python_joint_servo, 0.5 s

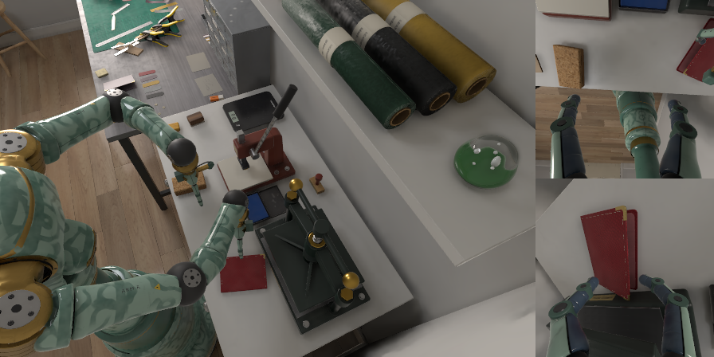R joints 61 6 -81 57 53 -98 -20, 417 -60 74, -12 -36 -93, 30 88 -38, 40, tips 0 -32 97, 0 19 97. L joints 70 42 -78 113 -106 93 -21, 354 108 194, 0 0 -100, 0 -100 0, 83, tips 0 50 96, 0 -49 97. Torso joints 475. Camera 354 -394 967, 22 49 -84, 91 -40 0
right.servo_j([1.063, 0.113, -1.412, 0.991, 0.930, -1.710, -0.347])
right.gripper.move(0.040)
right.move_thumb(0.000, -0.032, 0.097)
right.move_index(0.000, 0.019, 0.097)
left.servo_j([1.223, 0.737, -1.370, 1.971, -1.858, 1.622, -0.374])
left.gripper.move(0.083)
left.move_thumb(0.000, 0.050, 0.096)
left.move_index(0.000, -0.049, 0.097)
torso.move(0.475)

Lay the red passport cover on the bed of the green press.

right.servo_j([1.063, 0.116, -1.411, 0.993, 0.930, -1.710, -0.348])
right.gripper.move(0.016)
right.move_thumb(0.000, -0.020, 0.097)
right.move_index(0.000, 0.020, 0.097)
left.servo_j([1.225, 0.735, -1.369, 1.975, -1.856, 1.625, -0.368])
